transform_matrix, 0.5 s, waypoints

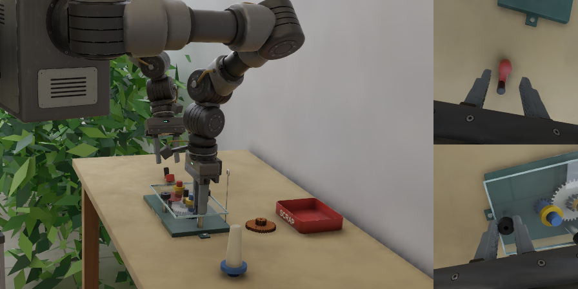R 403 -100 66, 0 0 -100, 23 97 0, 23. L 534 272 65, -11 -42 -90, -97 25 0, 44. Base. Camera -437 -1348 627, 56 79 -26, 82 -56 5
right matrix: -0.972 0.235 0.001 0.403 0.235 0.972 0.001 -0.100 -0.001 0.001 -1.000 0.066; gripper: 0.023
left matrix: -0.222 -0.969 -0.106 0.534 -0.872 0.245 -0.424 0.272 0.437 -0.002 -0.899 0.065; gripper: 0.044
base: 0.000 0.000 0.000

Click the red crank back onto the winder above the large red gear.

right matrix: -0.129 0.992 0.001 0.403 0.992 0.129 -0.001 -0.101 -0.001 0.001 -1.000 0.066; gripper: 0.000
